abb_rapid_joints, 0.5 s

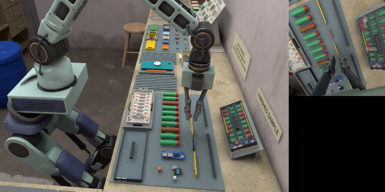R joints 19 34 8 93 -6 54 -92, 544 -122 876, -1 0 -100, 99 -11 -1, 15. Torso joints 282. Camera 439 -811 1421, -7 82 -57, 100 8 -1
MoveAbsJ [18.8,34.0,7.7,92.7,-5.8,54.2,-92.5], vmax, fine, tool0;
g_MoveTo 14.5;
Set_torso [282.1];

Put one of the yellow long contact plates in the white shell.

MoveAbsJ [19.2,36.5,9.0,91.6,-6.9,52.4,-97.0], vmax, fine, tool0;
